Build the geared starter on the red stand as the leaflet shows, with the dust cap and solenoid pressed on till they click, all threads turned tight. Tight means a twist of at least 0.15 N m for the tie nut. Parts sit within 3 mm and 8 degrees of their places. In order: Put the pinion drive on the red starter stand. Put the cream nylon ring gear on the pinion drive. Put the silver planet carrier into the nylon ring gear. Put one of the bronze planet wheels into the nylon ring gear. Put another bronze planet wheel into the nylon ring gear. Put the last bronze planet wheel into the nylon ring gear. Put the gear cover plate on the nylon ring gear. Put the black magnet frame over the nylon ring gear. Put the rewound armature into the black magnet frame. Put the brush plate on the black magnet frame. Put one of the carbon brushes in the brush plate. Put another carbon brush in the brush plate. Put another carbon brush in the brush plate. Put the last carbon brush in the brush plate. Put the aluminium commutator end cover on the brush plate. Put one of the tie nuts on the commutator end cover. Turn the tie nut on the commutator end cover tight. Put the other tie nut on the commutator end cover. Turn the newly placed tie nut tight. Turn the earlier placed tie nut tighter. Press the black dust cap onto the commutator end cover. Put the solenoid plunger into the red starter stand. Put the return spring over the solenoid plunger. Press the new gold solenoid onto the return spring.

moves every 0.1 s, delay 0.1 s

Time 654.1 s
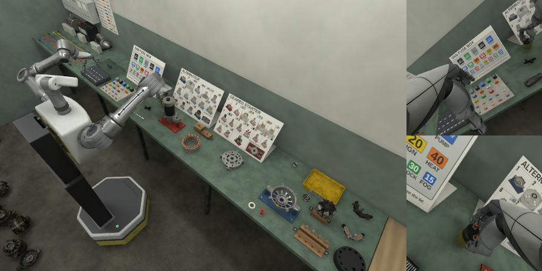C549 R426796598500600500569500572039t514522634i526576635m506576635r489547560e429697508 L301739613500600500433500426104t509510633i525388635m506387635r489387631e210732573

R499502498t502542485
Rt502542485m500479492
Rt502542485
R500497498t502542485
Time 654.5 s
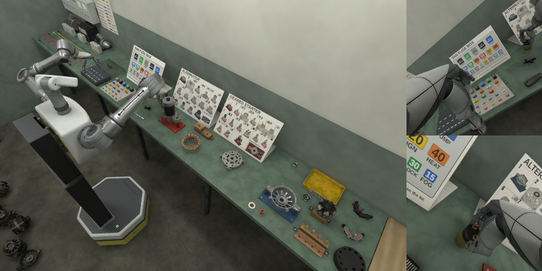C549 R426798598500600500569500572039t514522634i526576635m506576635r489547560e429698509 L301739613500600500433500426104t509510633i525388635m506387635r489387631e209732573

R500499498t501532490i498483495m500484494
Rt500511498i499494499m500494499
R500498498t500499500i500501500m499500500
Rm500501500
Ri500501500
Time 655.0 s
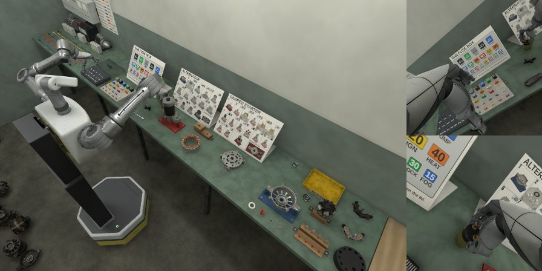C549 R426798598500600500569500572041t514520634i526577636m506577636r489547560e429698509 L301739613500600500433500426104t509510633i525388635m506387635r489387631e209732573

Rt500500499m500501500
Rt500498500i500503500m500502500
Rt499495500i499507500m500506500r500499503
Rt499497500r500499506
Rt500499500i499502500m500502500r500499506
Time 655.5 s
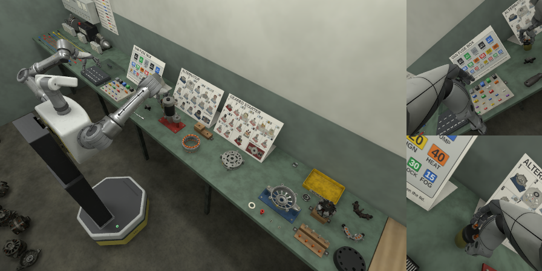C549 R426798598500600500569500572051t513516634i526583636m506583636r489546562e429698509 L301739613500600500433500426104t509510633i525388635m506387635r489387631e210732573

Rt500502500r500499506
Ri500499500r500498505
Rt500502500
hold
